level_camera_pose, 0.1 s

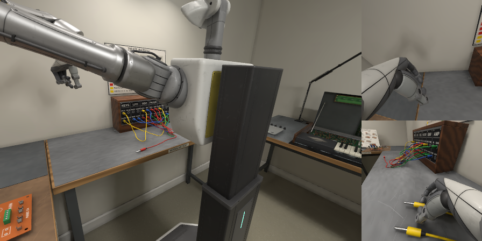R 187 441 1286, 2 85 -53, -100 0 -3, 0, tips 18 40 121, 22 63 123, 7 47 76, -11 44 69. L -467 117 721, 9 97 24, 93 0 -36, 5, tips 17 -36 122, 19 -66 124, 7 -47 80, -11 -44 71. Base. Camera 451, 2 32 95, 100 -6 0
R547610572502585447400500497000t500500500i500500500m500500500r500500500 L383529430509597524593500464005t500500500i500500500m500500500r500500500 B500500500

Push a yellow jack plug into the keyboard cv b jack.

R547604569502585447400500497001t501511496i499489495m500500498r500500498
